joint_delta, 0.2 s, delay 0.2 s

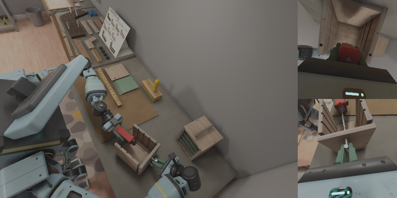R joints 126 59 -89 58 138 -107 -102, 529 -410 136, -26 71 -65, 94 34 0, 11. L joints 126 10 -101 110 19 -30 -103, 458 -206 128, 32 -89 -34, 94 34 0, 42. Torso joints 299. Base. Camera 311 -527 944, 39 47 -79, 85 -52 11

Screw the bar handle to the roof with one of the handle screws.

R498501501513506505505489 L498493503491497500500490 B500500500
